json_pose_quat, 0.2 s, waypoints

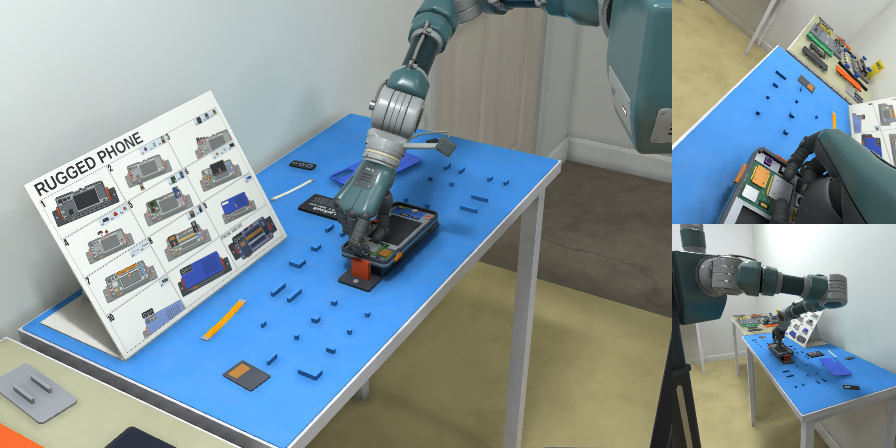R 462 -16 38, 1 2 -100, 53 85 2, 11, tips 17 29 106, 18 64 108, 6 45 63, -10 43 56, -22 42 51. Base. Camera 423 1212 799, 7 -86 -50, -100 -6 -3
{"arm": {"position": [0.462, -0.016, 0.038], "rotation": [0.001, 0.276, 0.961, 0.011], "gripper": 0.011, "thumb": [0.017, 0.029, 0.106], "index": [0.018, 0.064, 0.108], "middle": [0.006, 0.045, 0.063], "ring": [-0.010, 0.043, 0.056], "little": [-0.022, 0.042, 0.051]}, "base": [0.000, 0.000, 0.000]}

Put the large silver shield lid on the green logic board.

{"arm": {"gripper": 0.014, "thumb": [0.017, 0.027, 0.106], "index": [0.018, 0.067, 0.108], "middle": [0.006, 0.045, 0.064], "ring": [-0.010, 0.043, 0.057], "little": [-0.021, 0.041, 0.052]}}
